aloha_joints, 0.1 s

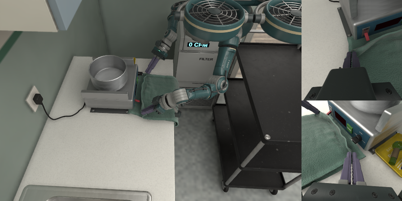R joints 68 -4 -92 79 -151 46 52, 402 197 946, 51 60 -61, 76 -65 0, 3. L joints 10 48 27 76 65 -75 -43, 403 475 946, 67 -14 -73, -24 -97 -4, 3. Torso joints 583. Camera 338 1072 1796, 4 -62 -79, -100 -5 0
[0.183, 0.844, 0.469, 1.329, 1.141, -1.313, -0.755, 0.03, 1.181, -0.072, -1.607, 1.377, -2.633, 0.800, 0.910, 0.03, 0.583]

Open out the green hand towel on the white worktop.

[0.189, 0.843, 0.463, 1.321, 1.140, -1.311, -0.759, 0.06, 1.181, -0.069, -1.608, 1.374, -2.631, 0.796, 0.907, 0.07, 0.583]
